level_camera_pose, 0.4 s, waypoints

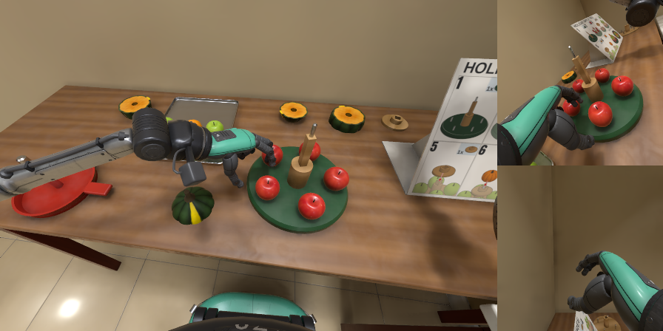R 548 -12 354, 74 43 52, 65 -66 -37, 51, tips 15 13 124, 24 80 125, 6 80 125, -10 40 66, -22 39 60. L 10 348 261, 34 94 -1, -79 28 -54, 69, tips 15 -5 124, 24 -89 125, 7 -89 125, -10 -41 63, -22 -39 56. Base. Head 4 44. Camera 432, -1 78 62, 100 1 0
R637497338574543552565434463051t500500500i500500500m500500500r500500500l500500500 L502587315534594499421528446069t500500500i500500500m500500500r500500500l500500500 B500500500 E500500

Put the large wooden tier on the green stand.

R657515329570556544571440464050t500501500m500499500l501500500 L484587333522596517415528456069r500501503l500501503
